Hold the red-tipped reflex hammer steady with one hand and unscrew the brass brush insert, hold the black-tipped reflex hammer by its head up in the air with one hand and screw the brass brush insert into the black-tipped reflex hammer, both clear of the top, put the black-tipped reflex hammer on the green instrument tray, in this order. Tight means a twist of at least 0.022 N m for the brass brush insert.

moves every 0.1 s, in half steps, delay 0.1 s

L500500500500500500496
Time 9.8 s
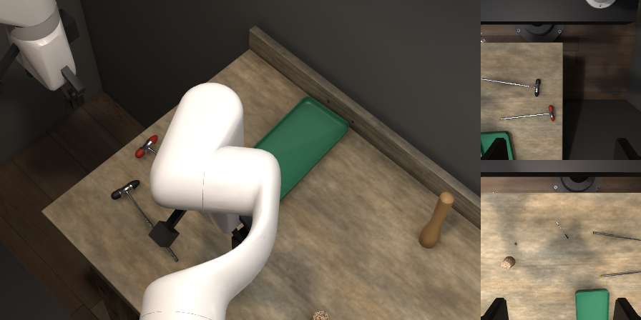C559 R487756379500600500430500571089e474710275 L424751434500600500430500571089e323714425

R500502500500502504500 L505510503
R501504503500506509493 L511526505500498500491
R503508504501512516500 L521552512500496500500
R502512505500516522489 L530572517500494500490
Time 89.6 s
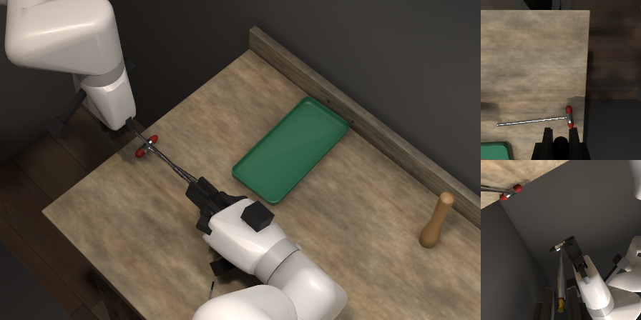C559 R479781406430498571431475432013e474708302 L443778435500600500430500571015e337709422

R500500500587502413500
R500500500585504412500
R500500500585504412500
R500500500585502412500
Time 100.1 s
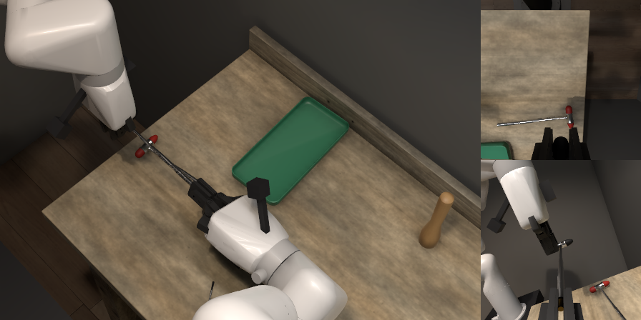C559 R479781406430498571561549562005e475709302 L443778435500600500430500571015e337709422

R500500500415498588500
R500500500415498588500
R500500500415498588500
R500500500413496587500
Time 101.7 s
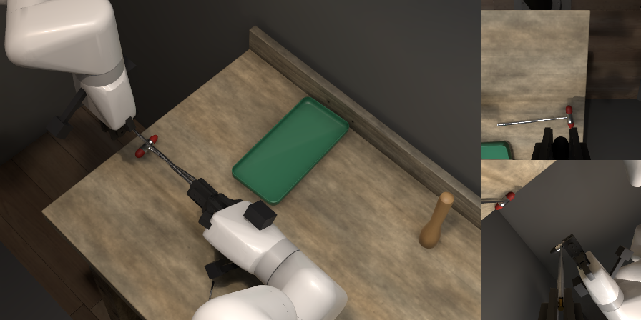C559 R479781406430498571447434446005e474708302 L443778435500600500430500571015e337709422

R500500500415496588500
R499500502413498587500
R499500502413498587500
R500500500415498588500
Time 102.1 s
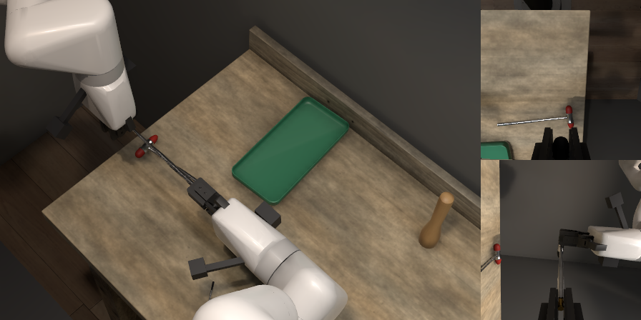C559 R479781406430498571501400497005e475709302 L443778435500600500430500571015e337709422

R500500500420496581500
R500500500447498554500
hold
R497500501496500505500
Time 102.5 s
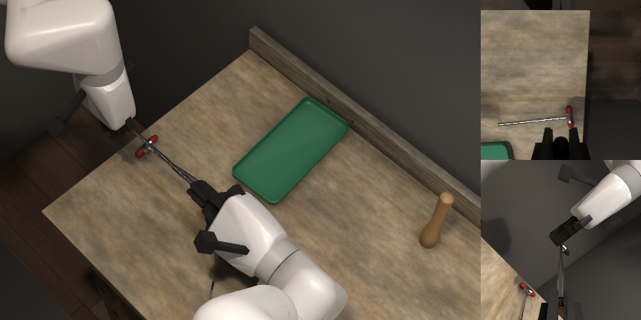C559 R479781406430498571549426546005e475709302 L443778435500600500430500571015e337709422

hold
hold
R500500500500500500510
R500500500500500500507
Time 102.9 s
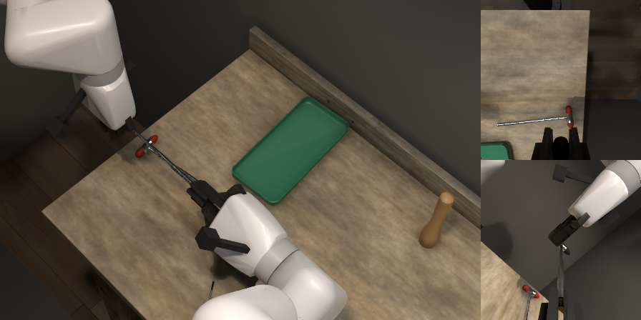C559 R479781406430498571549426546005e475709302 L443778435500600500430500571015e337709422

hold
hold
R500500500517500484500
R500500500543502457500
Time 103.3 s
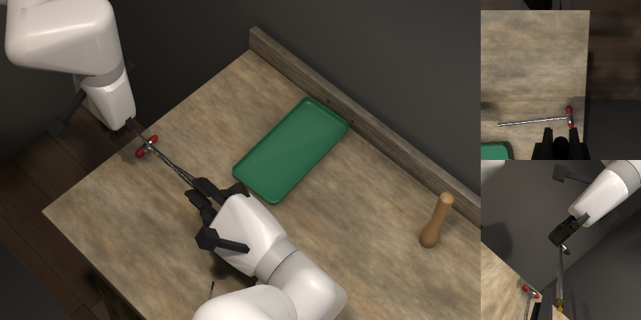C559 R479781406430498571549426546014e475709302 L443778435500600500430500571015e337709422

R500500500566502432500
R500500500574502425500
R500500500576502421500
R500500500575504423500
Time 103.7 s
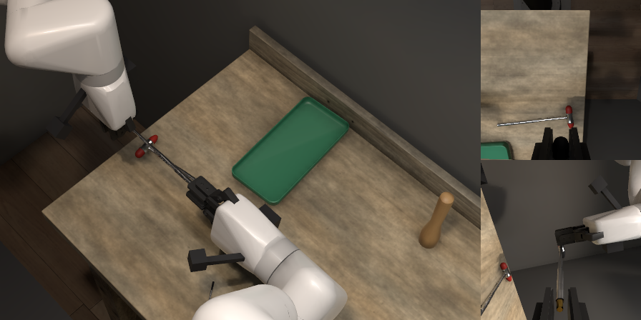C559 R479781406430497571510401506013e475709302 L443778435500600500430500571015e337709422

R501500498576504421500
R500500500576502421500
R500500500576502421500
R500500500575502423500
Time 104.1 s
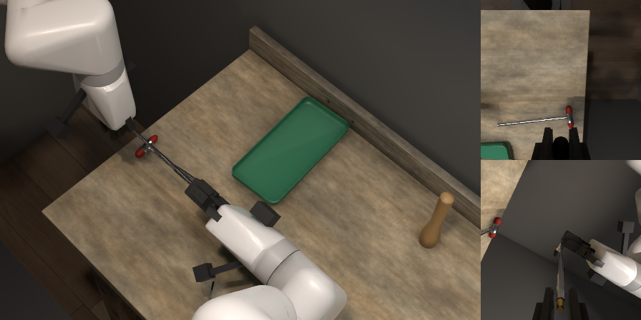C559 R479781406430498571459419457013e474708302 L443778435500600500430500571015e337709422

R500500500576502421500
R500500500575502423500
R500500500576502421500
R500500500575502423500
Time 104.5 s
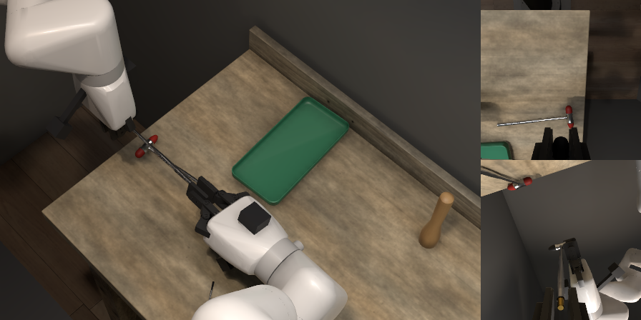C559 R479781406430498571429490430013e474708302 L443778435500600500430500571015e337709422

R500500500577502424500
R500500500577502424500
R501502498576504421500
R501500498576504421500
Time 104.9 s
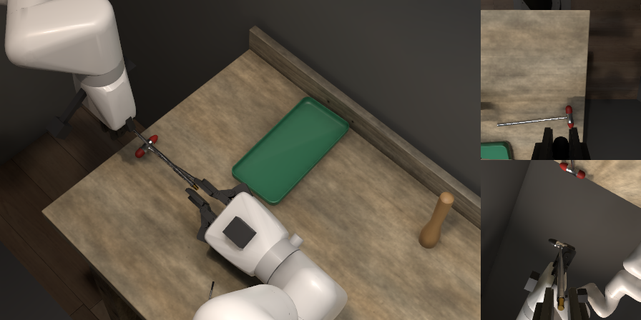C559 R479781406430497571438552441013e475709302 L443778435500600500430500571015e337709422

R500500500561502439500
R500500500535500466500
R500500500
hold
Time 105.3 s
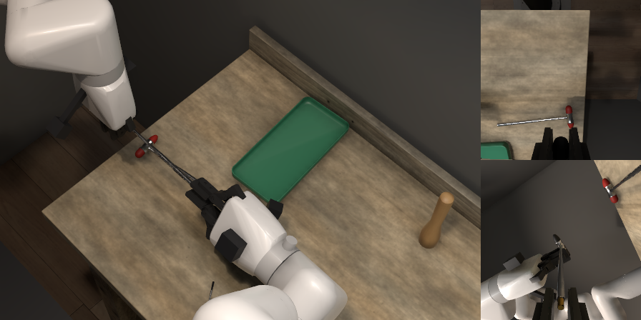C559 R479781406430497571462586466013e475709302 L443778435500600500430500571015e337709422

R500500500497500501487
hold
R500500500500500500500
hold
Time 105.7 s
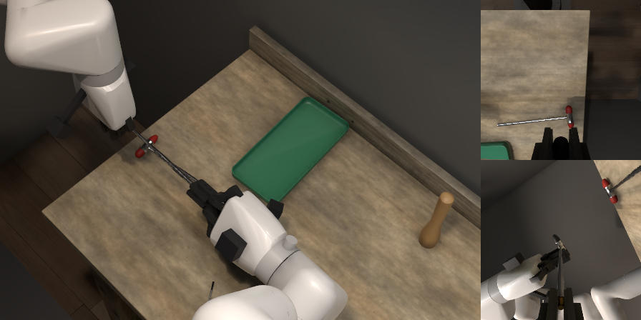C559 R479781406430498571462586465005e474708302 L443778435500600500430500571015e337709422

R500500500485500517500
R500500500456498545500
R500500500434498568500
R500500500426498575500
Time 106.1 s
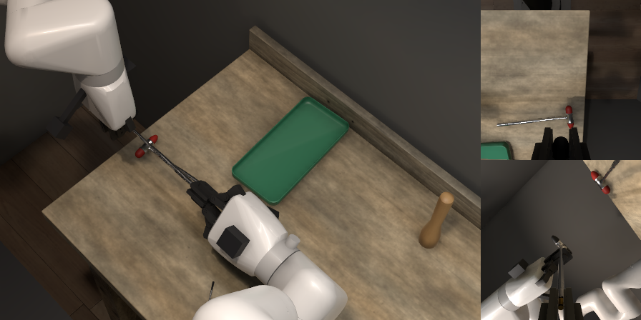C559 R479781406430498571448569451005e475709302 L443778435500600500430500571015e337709422

R500500500424498579500
R500500500422498578500
R500500500424498579500
R500498500424498579500
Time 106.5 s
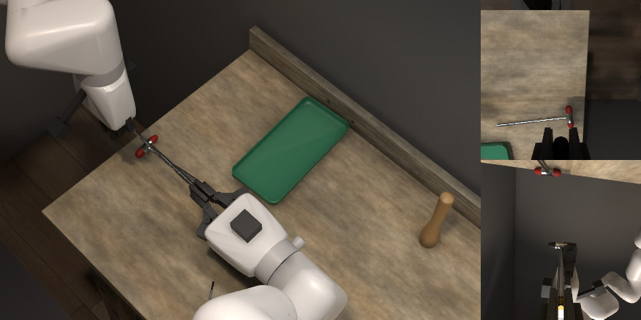C559 R479781406430498571429503430005e475709302 L443778435500600500430500571015e337709422

R500500500424498579500
R500500500424496579500
R499500502424496579500
R499500502421498580500
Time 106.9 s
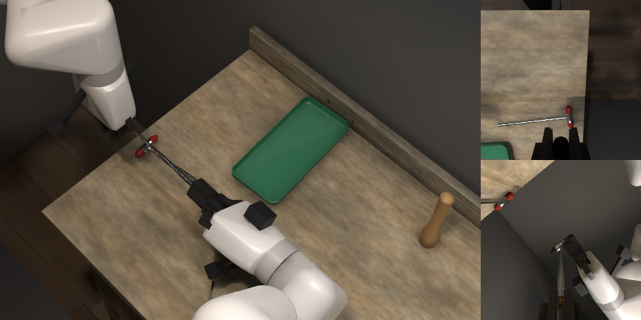C559 R479781406430497571448434446005e475708302 L443778435500600500430500571015e337709422

R500500500427498573500
R500500500434498566500
R500500500442498559500
R500500500451498550500
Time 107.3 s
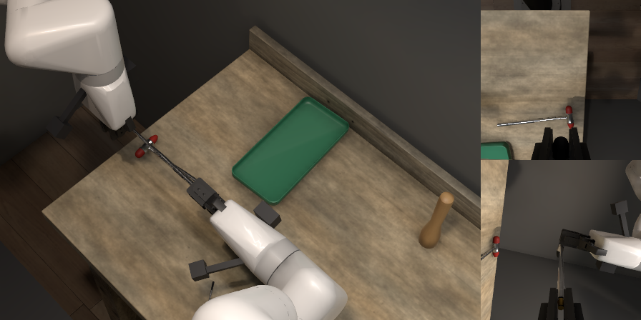C559 R479781406430498571494401491005e475709302 L443778435500600500430500571015e337709422

R500500500459498542500
R500500500465500536500
R500500500470500530500
R498500499477500524500
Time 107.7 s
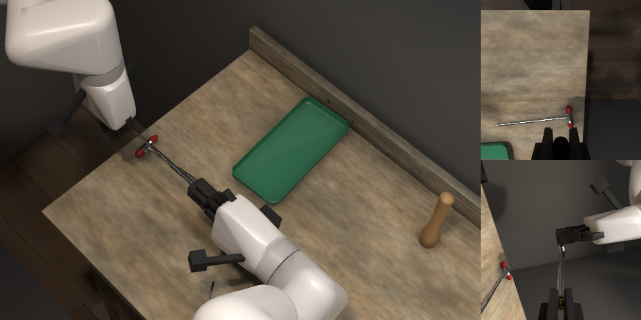C559 R479781406430498571520403517005e474708302 L443778435500600500430500571015e337709422

R500500500485498517500
R500500500491500509500
R500500500496500503500
hold
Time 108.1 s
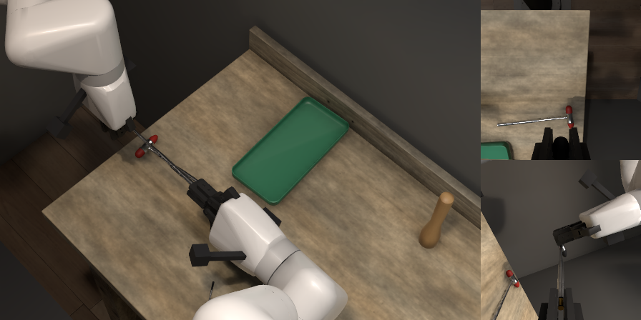C559 R479781406430498571527407524005e474708302 L443778435500600500430500571015e337709422

R500500500
R500500500500500500510
hold
hold
hold
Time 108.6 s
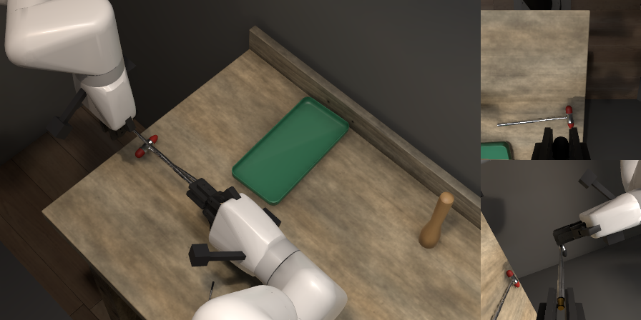C559 R479781406430498571527407524014e474708302 L443778435500600500430500571015e337709422

hold
hold
R509500491500500500507
R521500479500500500519
R538500463
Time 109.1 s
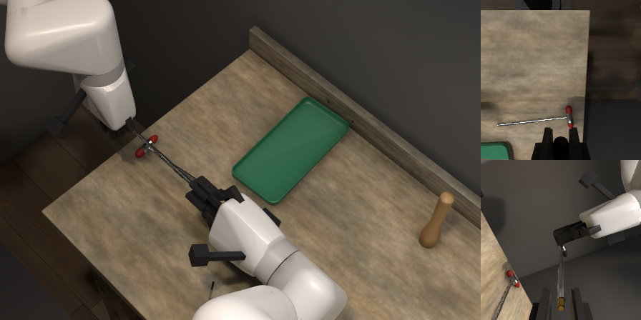C559 R479781406430498571527407524023e475708302 L443778435500600500430500571015e337709422

R547502454500500500513
R549502450 L509502500500494500500
R547502454500498500507 L519506498500486500500
R535500464 L532510498500478500500
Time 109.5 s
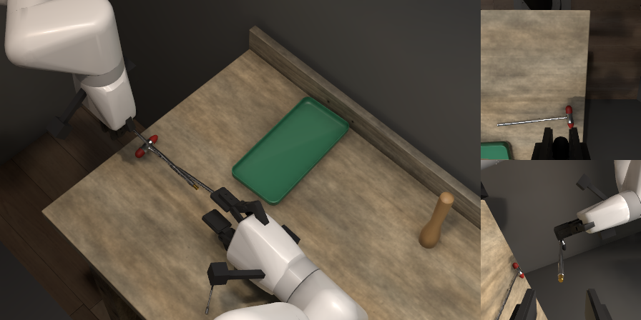C559 R487781397430498572527407524045e476708300 L443778435500600500429500570015e338709421

R527500476 L541512498501470498500
R511500487 L546514498501466498500
L548516497499464497500
R498500499500500500500 L549516495498464499500
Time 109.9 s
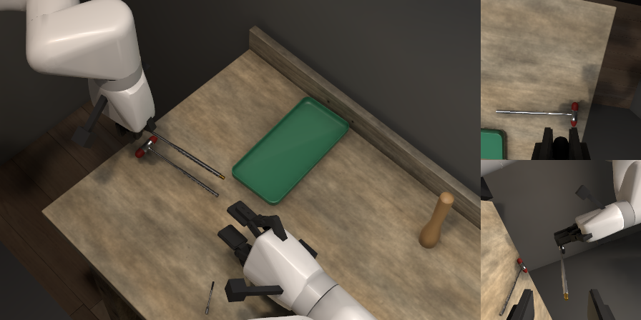C559 R493781392430498571527407524050e477709300 L452781435500600500415500553015e348708418

L550516498500462500500
L550516498500462500500
L550514498501464498500
L549516495499464497500
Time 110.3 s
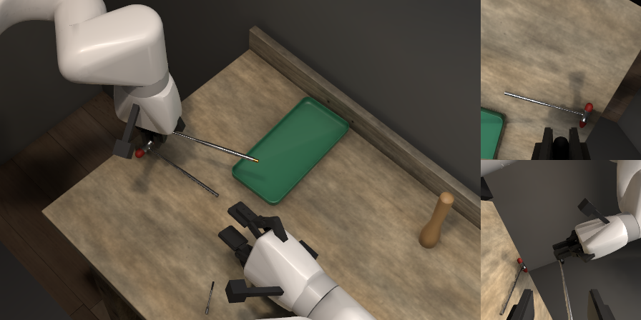C559 R493781392430498571527407524050e477709300 L462785434499600500405499530015e359708414

L549516495501464498500
L549516495500464500500
L549514495500464500500
L551514496501462498500
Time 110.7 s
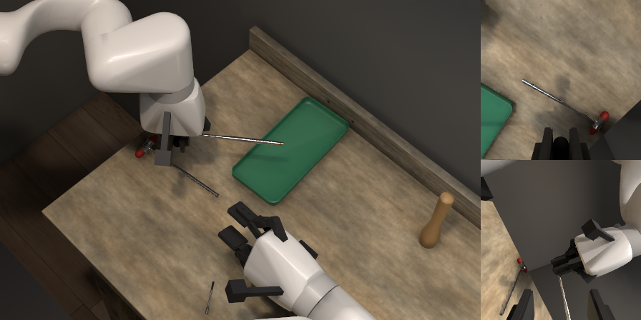C559 R493781392430498571527407524050e477709300 L470787433500600500400500509015e367709411

L550516498501462498500
L550516498499462497500
L548516497498464499500e553522479
L548516497500464500500
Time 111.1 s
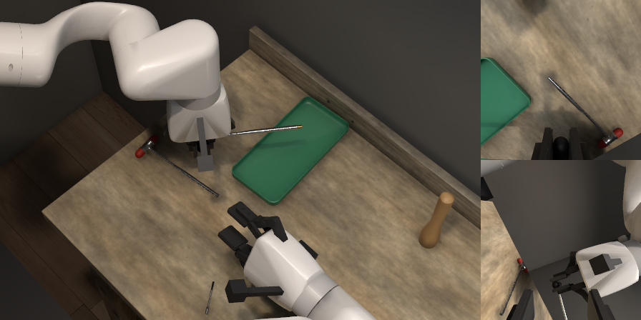C559 R493781392430498571527407524050e477709300 L480790433500600500402500483015e377712408

L551516496501464498500
L551516496501464498500
L550516498501462498500
L548514497500464500500
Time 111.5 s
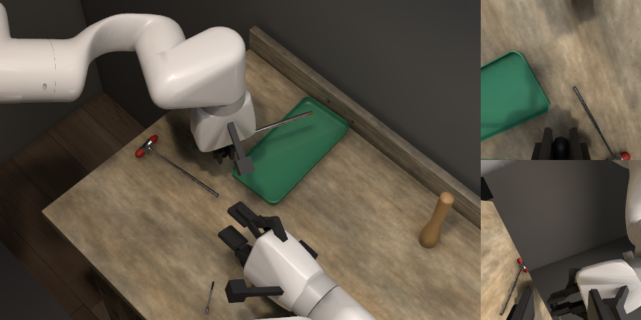C559 R493781392430498571527407524050e477709300 L490794432500600500409500459015e387717405

L548516497500464500500
L550516498500464500500
L551520496500464500500
L549538495501470498500
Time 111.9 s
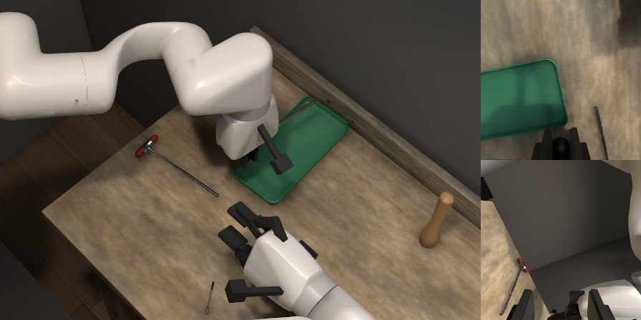C559 R493781392430498571527407524050e477709300 L499797431500600500422500437015e397724403

L546552496501478498500
L535554497501488498500
L524540501
R500500500 L511518501
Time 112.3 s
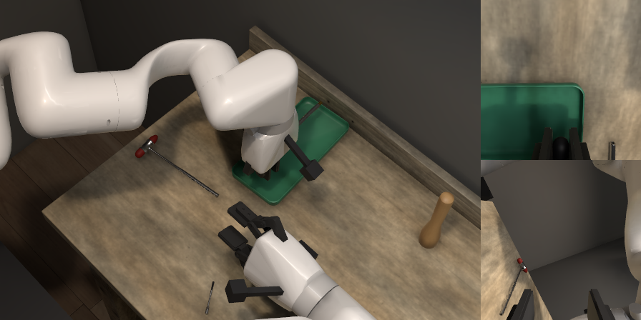C559 R493781392430498571527407524050e477709300 L509807430499600500434500425015e406733403

hold
L498502499500500500500
hold
hold
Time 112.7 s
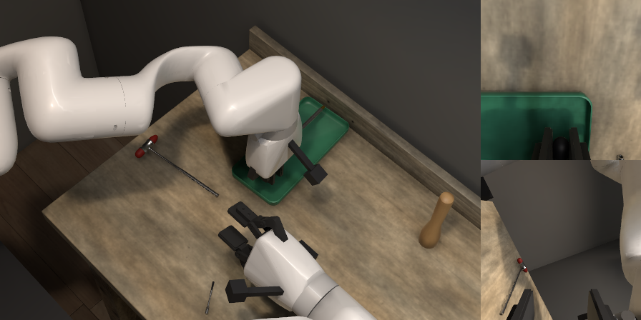C559 R493781392430498571527407524050e477709300 L510808430500600500434500425015e407734403

hold
L500516500
L501530498
L501540498
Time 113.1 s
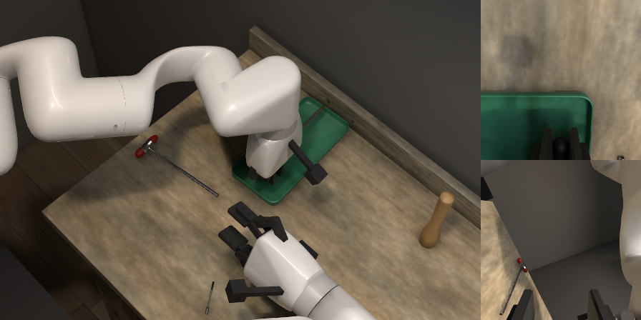C559 R493781392430498571527407524050e477709300 L510809431500600500434500425015e407734403

L500532500500498500500
L501520503
L500516500
L501510498
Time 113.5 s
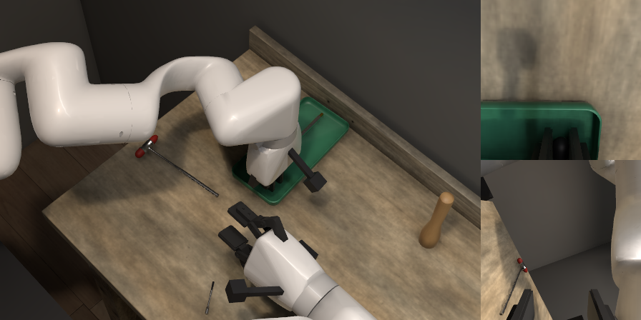C559 R493781392430498571527407524050e477709300 L510815431500600500434500424015e408735403

hold
hold
L499500502500500500510
L500500500500500500509
hold
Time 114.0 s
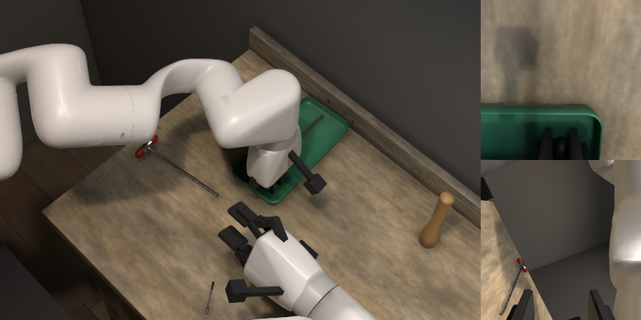C559 R493781392430498571527407524050e477709300 L510816430500600500434500425015e408735403

L500500500
L500498500
L500484500
L500464500e495496496
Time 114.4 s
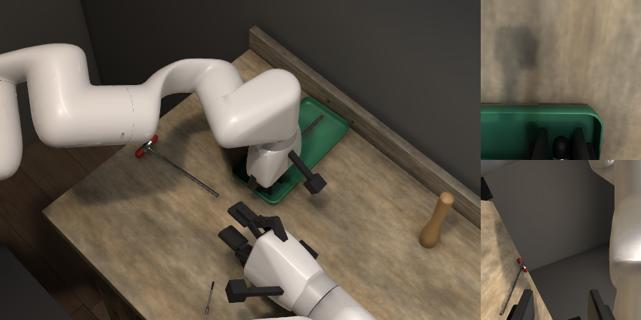C559 R493781392430498571527407524050e477709300 L510816430500600500434500425024e408735403

L497444501
L490436497500500500516
L471432495
L454428493500500500531
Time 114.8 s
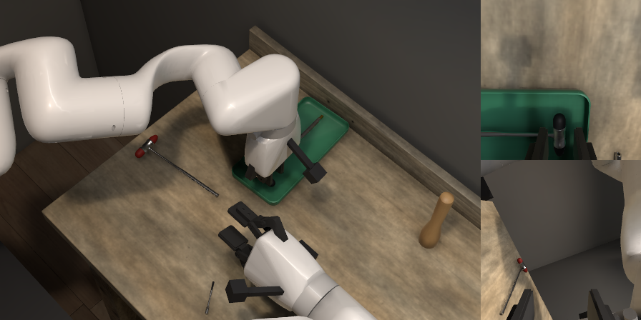C559 R493781392430498571527407524050e477709300 L509806430500600500435500424027e406733403

L442428492
L443434494499500502509
L453450495
L467466495
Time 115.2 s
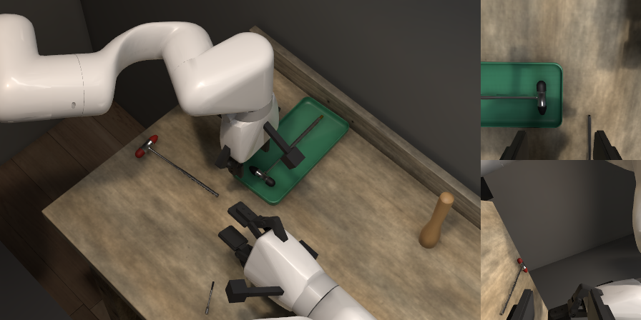C559 R493781392430498571527407524050e477709300 L498792429501600500434500425060e396723402

L483484498
hold
L500500500
hold
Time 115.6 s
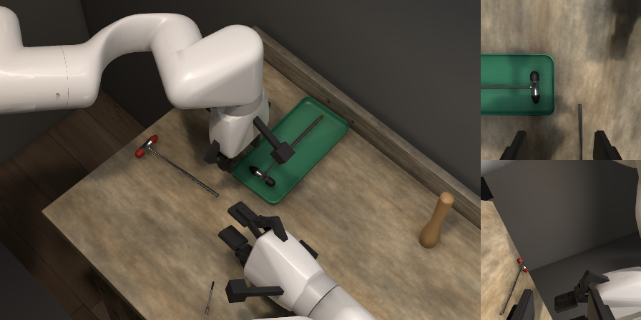C559 R493781392430498571527407524050e477709300 L495789429500600500434500425060e391720403

hold
hold
hold
hold
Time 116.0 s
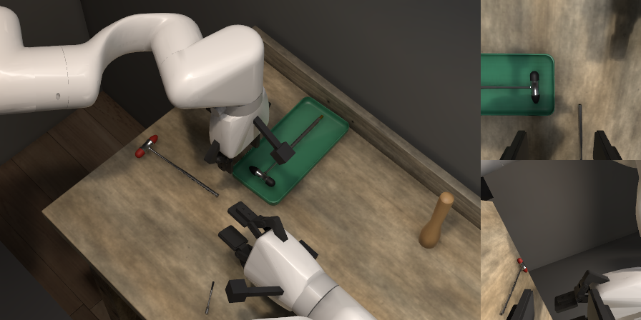C559 R493781392430498571527407524050e477709300 L495789429500600500434500425060e392720403

hold
hold
hold
hold
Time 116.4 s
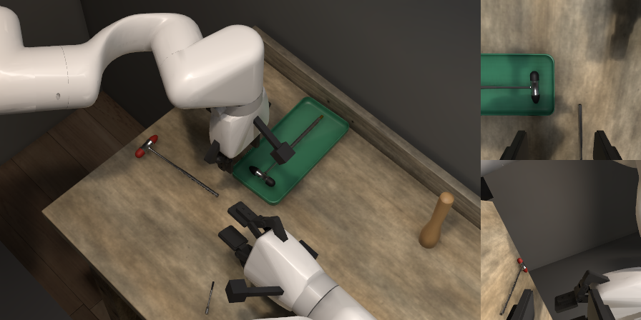C559 R493781392430498571527407524050e477709300 L495789429500600500434500425060e392720403

done
